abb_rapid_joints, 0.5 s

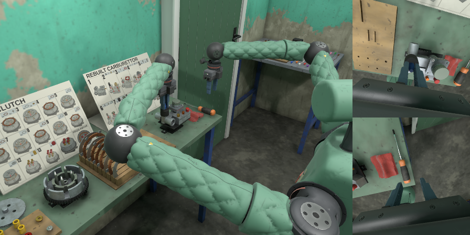R joints 127 58 -118 106 109 -89 -136, 732 -369 971, 0 0 -100, -2 -100 0, 46. L joints 102 18 -87 86 -79 97 -113, 806 -73 975, 0 0 -100, -3 -100 0, 14. Torso joints 451. Base. Camera 49 835 1626, 52 -68 -52, -79 -61 2
T_ROB_R: MoveAbsJ [127.1,57.5,-117.7,105.5,109.0,-89.3,-135.9], vmax, fine, tool0;
T_ROB_R: g_MoveTo 45.8;
T_ROB_L: MoveAbsJ [102.3,18.3,-86.8,85.9,-79.2,97.4,-113.1], vmax, fine, tool0;
T_ROB_L: g_MoveTo 14.4;
Set_torso [451.0];
Set_base [0.0,0.0,0.0];

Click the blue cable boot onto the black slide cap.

T_ROB_R: MoveAbsJ [127.4,57.6,-117.6,105.8,109.0,-89.4,-135.8], vmax, fine, tool0;
T_ROB_L: MoveAbsJ [102.6,18.4,-86.6,86.0,-78.8,97.9,-113.0], vmax, fine, tool0;
T_ROB_L: g_MoveTo 0.0;
